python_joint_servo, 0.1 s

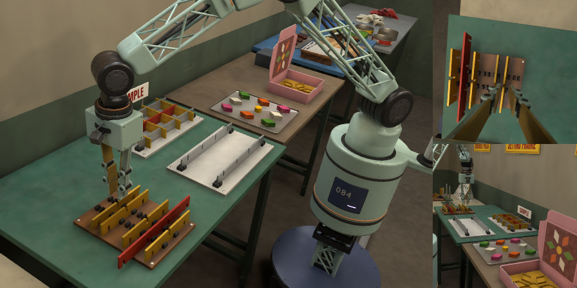R joints 34 48 77 0 57 -34, 789 -515 913, -3 1 -100, 0 -100 -1, 24. Torso joints 58. Base. Camera 1462 109 1635, -76 -39 -52, -51 85 12
arm.servo_j([0.594, 0.845, 1.337, -0.008, 0.987, -0.587])
arm.gripper.move(0.024)
torso.move(0.058)
base.move(0.000, 0.000, 0.000)

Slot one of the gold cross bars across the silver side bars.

arm.servo_j([0.594, 0.847, 1.355, -0.005, 0.946, -0.590])
